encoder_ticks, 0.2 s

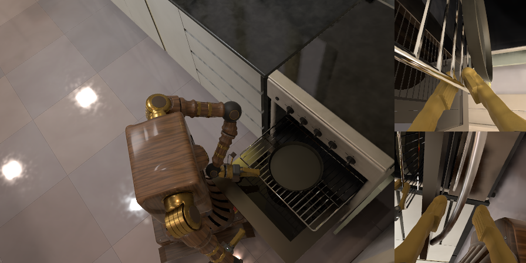R joints 27 34 38 66 -87 96 67, 211 -236 337, 81 58 -7, -7 -3 -100, 38. L joints 71 -4 36 109 -10 105 46, 366 -19 508, 93 -25 -28, 27 -8 96, 8. Torso joints 123. Camera 228 -548 2039, -5 48 -88, 95 -24 -18
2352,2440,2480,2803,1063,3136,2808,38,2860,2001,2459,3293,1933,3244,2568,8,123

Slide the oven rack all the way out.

2352,2440,2480,2802,1063,3137,2807,38,2853,1993,2463,3304,1938,3250,2562,0,123
